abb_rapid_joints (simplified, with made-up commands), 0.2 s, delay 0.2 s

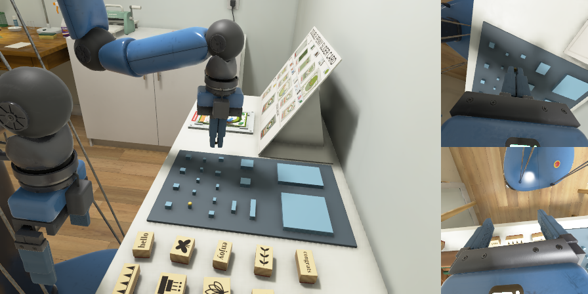R joints 0 -30 130 0 -105 0, 230 -216 869, -8 0 -100, 0 100 0, 94. L joints -18 4 102 1 -109 -64, 432 97 879, -4 0 -100, 99 14 -4, 6. Torso joints 741. Base. Camera 461 -508 1226, -3 86 -52, 100 6 4
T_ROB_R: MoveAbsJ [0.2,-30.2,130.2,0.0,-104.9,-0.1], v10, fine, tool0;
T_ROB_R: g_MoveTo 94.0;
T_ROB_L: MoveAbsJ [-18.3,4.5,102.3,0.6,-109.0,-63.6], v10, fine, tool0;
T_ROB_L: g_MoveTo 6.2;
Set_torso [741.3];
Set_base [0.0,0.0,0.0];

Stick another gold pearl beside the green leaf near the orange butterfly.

T_ROB_R: MoveAbsJ [0.2,-30.1,130.2,0.0,-104.9,0.0], v10, fine, tool0;
T_ROB_L: MoveAbsJ [-2.8,5.7,101.1,0.0,-109.5,-79.3], v400, fine, tool0;
T_ROB_L: g_MoveTo 0.0;
Set_base [0.0,0.1,0.0];
